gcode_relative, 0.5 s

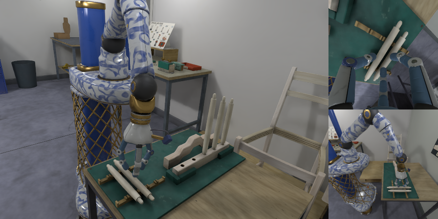R 550 -206 66, 9 -17 -98, -1 -99 17, 38, tips 0 -27 147, 23 13 147, -23 14 147. Base. Camera 991 -510 493, -67 63 -39, 66 75 7

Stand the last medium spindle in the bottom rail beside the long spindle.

G91 G1 X0.0 Y-6.6 Z-33.1 A-0.1 B4.6 C-0.8 S38.4
